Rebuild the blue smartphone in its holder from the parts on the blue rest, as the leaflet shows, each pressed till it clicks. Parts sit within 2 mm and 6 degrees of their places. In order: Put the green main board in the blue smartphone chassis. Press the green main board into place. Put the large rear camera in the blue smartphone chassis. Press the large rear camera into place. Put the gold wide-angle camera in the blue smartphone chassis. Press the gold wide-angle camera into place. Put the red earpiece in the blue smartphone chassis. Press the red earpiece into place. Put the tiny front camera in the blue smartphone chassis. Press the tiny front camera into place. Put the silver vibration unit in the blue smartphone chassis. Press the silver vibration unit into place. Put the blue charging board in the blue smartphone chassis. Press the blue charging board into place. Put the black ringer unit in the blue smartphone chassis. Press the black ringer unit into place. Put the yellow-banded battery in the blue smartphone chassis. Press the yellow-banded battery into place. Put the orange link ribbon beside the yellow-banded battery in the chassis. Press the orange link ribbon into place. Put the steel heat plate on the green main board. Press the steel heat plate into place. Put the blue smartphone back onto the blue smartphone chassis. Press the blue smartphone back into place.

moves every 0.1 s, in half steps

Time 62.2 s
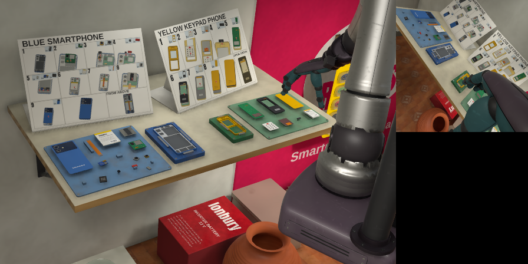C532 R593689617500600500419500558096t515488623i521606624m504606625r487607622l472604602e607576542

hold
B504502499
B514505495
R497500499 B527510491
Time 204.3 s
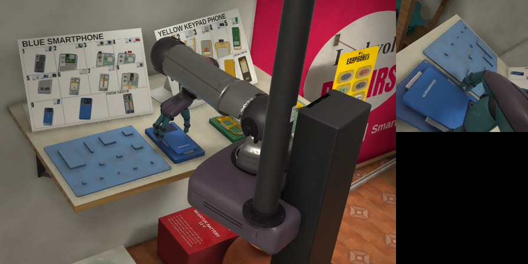C532 R502747652496600505415499448086t515496624i524597625m506597625r490541562l478540556e497653596

Rt500501500r500500502l500500502
R502494499r500500502l500500502
R502484499r500500502
R514482503498500501500r500500502e503500501
R535486513495500498500l501499501
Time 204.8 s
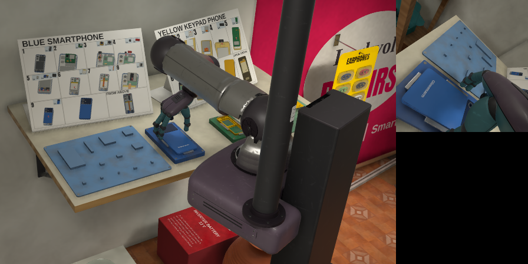C532 R503745652496600505415499448085t515497624i524597625m506597625r490541565l478540558e497652596

R557496521492500495500
R568500528491500493500
R560504524492500495500
R540508515
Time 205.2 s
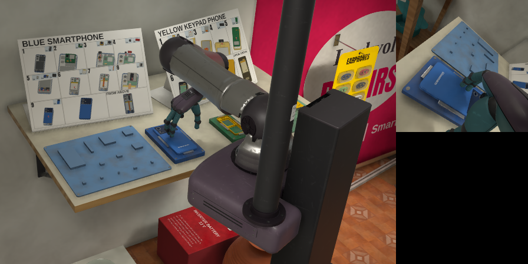C532 R512745656499600500415499448085t515497624i524597625m506597625r490541566l479539559e504655601

R517514506
R504518500
R501520497
R501522497
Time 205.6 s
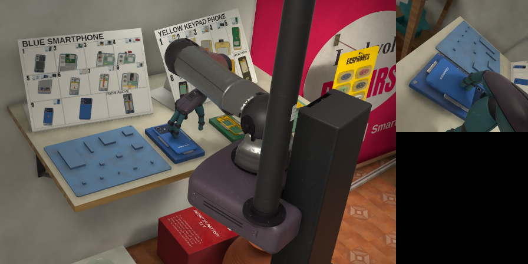C532 R514747657499600499415498448084t515497624i524597625m506597624r490541566l479539559e506657603

R501526497
R501530497e497524497
R501530497i500499500m500500502
hold
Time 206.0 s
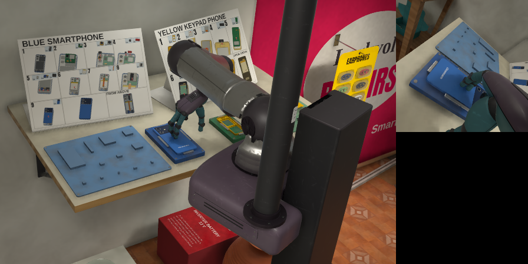C532 R514748657496600498415495448085t515497624i524597625m507597623r490541566l479539559e508659604

R501516497m500499503
R500494496i499498501
R500464496m499499504
R499428496i500499500e473454480
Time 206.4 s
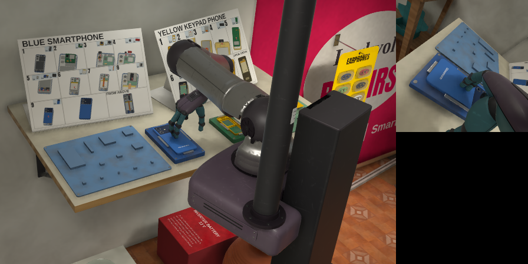C532 R515747657497600498415496448084t515497624i523596626m506597626r490541566l479539559e507657604

R499416498m500499501
R501438497i500501500m500500499
Ri500501500m500500498
hold
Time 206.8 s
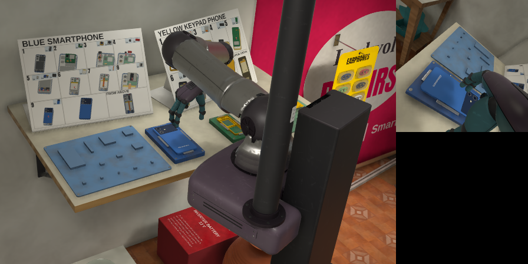C532 R514736657499600499415499448084t515497624i524596625m506596626r490541566l479539559e504651601

hold
hold
R502470495t500495500i500505500m500505500
R503442492t500490499i500507500m500510500
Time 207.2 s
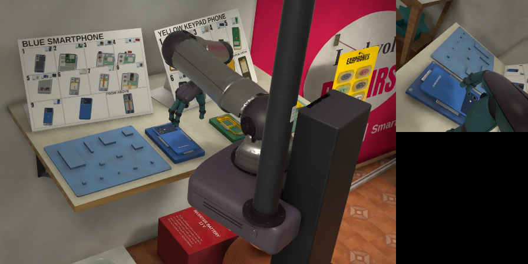C532 R514735657499600499415499448086t515496624i524597625m506597625r490541566l479539559e504650601

R506422483i500507499e495430482
R512422470i500505499e501414480
R515428456e501408474
R522438445e501410470
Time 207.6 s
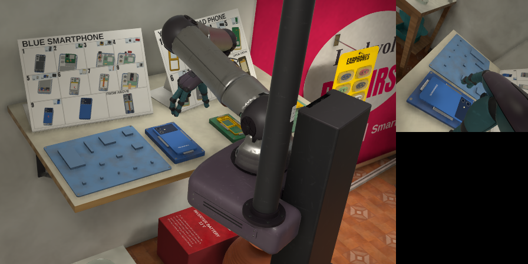C532 R516723653499600500415499448096t515487623i524606624m506606625r490541566l479539559e504637598

R523448438e502416467
R522456438e501430468
R515470456
hold
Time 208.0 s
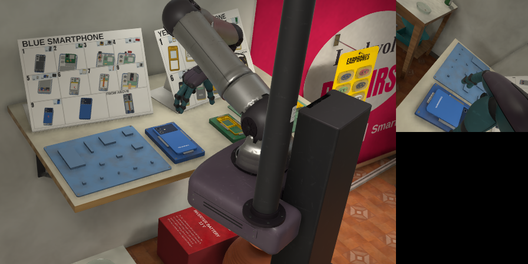C532 R519715644499600500415499448096t515487623i524606624m506606625r490541566l479539559e503625593

hold
hold
hold
hold
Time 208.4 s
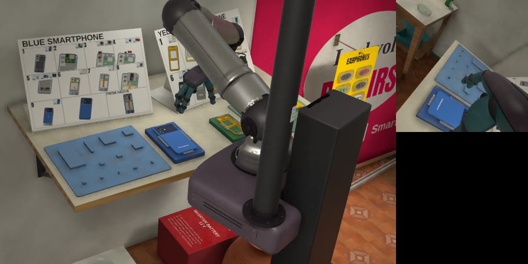C532 R519715643499600499415499448096t515487623i524606624m506606625r490541566l479539559e503624593

hold
R501500497
hold
hold
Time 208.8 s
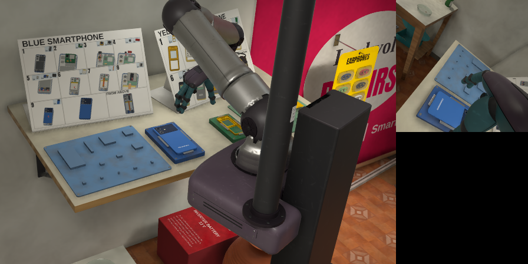C532 R519715643499600499415499448096t515487623i524606624m506606625r490541566l479539559e503624593

hold
hold
hold
hold
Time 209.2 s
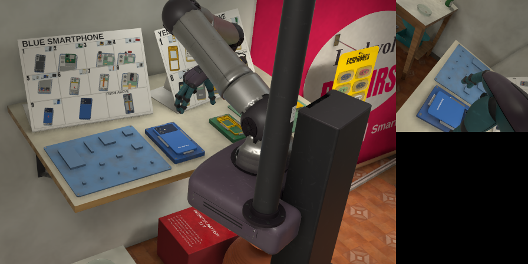C532 R519715643499600499415499448096t515487623i524606624m506606625r490541566l479539559e503624593

done
